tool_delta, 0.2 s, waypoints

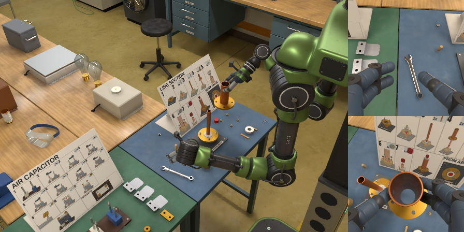R 219 1032 1376, -57 78 24, 35 -3 94, 35, tips 0 -26 144, 12 26 147, -12 25 146. L -32 1117 1019, -44 77 47, 73 0 68, 34, tips 0 27 145, 12 -25 147, -12 -25 146. Base. Camera 2200, -2 66 75, 100 4 0

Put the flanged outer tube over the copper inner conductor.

R538454479506500493485t500525490i500478493m500480494 L500500500500500500501t500501500i500499499m500500500 B500500500
